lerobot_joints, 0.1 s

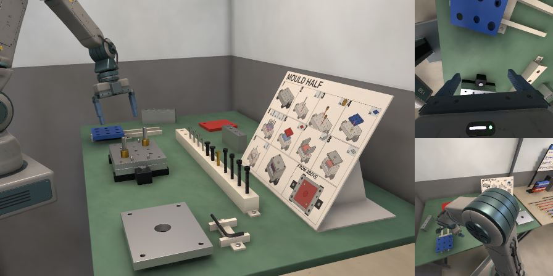R joints -12 18 2 120 -21 45 125, 472 46 957, 4 -24 -97, 99 -9 6, 110. Torso joints 509. Base. Camera -189 -1102 1263, 65 70 -29, 73 -68 -3
{"j1.pos": -12.2, "j2.pos": 18.0, "j3.pos": 1.8, "j4.pos": 120.0, "j5.pos": -20.7, "j6.pos": 45.3, "j7.pos": 124.7, "grip.pos": 100, "t1.pos": 508.9, "forward.pos": 0.0, "left.pos": 0.0, "turn_left.pos": 0.0}

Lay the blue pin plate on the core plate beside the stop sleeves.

{"j1.pos": -12.3, "j2.pos": 20.5, "j3.pos": 6.8, "j4.pos": 115.4, "j5.pos": -13.9, "j6.pos": 47.1, "j7.pos": 132.2, "grip.pos": 100, "t1.pos": 509.1, "forward.pos": 0.0, "left.pos": 0.0, "turn_left.pos": 0.0}
